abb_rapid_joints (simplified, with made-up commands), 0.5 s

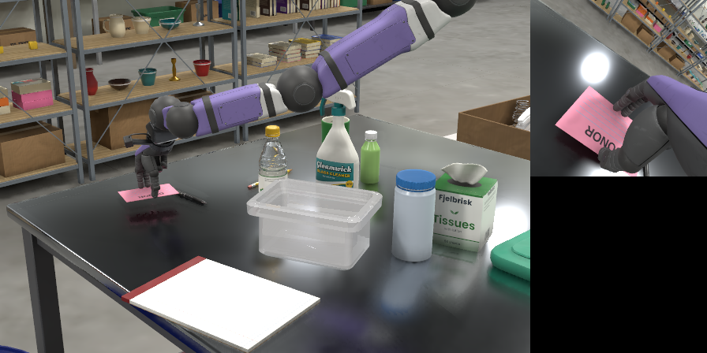R joints -58 52 34 66 -52 7, 489 455 47, -1 1 -100, 97 -24 -1, 56, tips 14 12 122, 23 82 123, 6 83 123, -8 29 68, -16 31 58. Torso joints 494. Base. Camera -1007 1379 705, 71 -61 -34, -65 -76 -1
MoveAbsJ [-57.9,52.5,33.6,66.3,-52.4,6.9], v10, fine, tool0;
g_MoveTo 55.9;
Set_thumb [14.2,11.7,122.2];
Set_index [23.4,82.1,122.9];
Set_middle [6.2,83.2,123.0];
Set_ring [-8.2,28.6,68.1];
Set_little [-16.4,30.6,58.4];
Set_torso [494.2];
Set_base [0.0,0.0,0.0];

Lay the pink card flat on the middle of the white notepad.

MoveAbsJ [-57.9,52.7,32.8,65.8,-52.2,7.6], v30, fine, tool0;
g_MoveTo 41.2;
Set_thumb [15.3,22.1,121.0];
Set_index [23.0,76.8,123.6];
Set_middle [6.1,79.1,122.6];
Set_ring [-8.1,28.5,63.9];
Set_little [-16.3,30.6,57.0];
Set_torso [514.2];
